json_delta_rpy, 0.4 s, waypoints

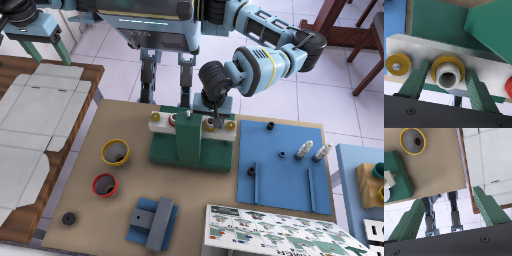R 458 -163 405, 0 1 -100, -1 -100 -1, 73. L 460 270 182, 2 0 -100, -1 -100 0, 55. Base. Camera 887 277 871, -50 -8 -86, -14 99 -1

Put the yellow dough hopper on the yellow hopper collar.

{"right": {"position": {"x": 0.2, "y": 0.6, "z": 0.8}, "rotation": {"roll": -0.2, "pitch": 0.0, "yaw": -0.1}}, "left": {"position": {"x": 0.0, "y": 0.0, "z": 2.0}, "grip": 0.66}, "base": {"forward": 0.1, "left": -0.1, "turn_left": 0.0}}
